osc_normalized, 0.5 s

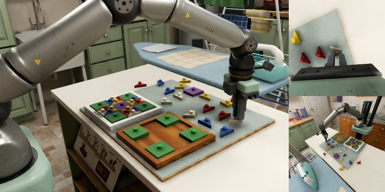R 686 -184 55, 1 0 -100, -27 -96 0, 12. Base. Camera 35 -686 473, 49 78 -40, 83 -56 -7

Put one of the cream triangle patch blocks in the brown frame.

[-0.458, 0.142, 0.223, -0.013, 0.001, 0.579, 1.00, 0.000, 0.000, 0.000]
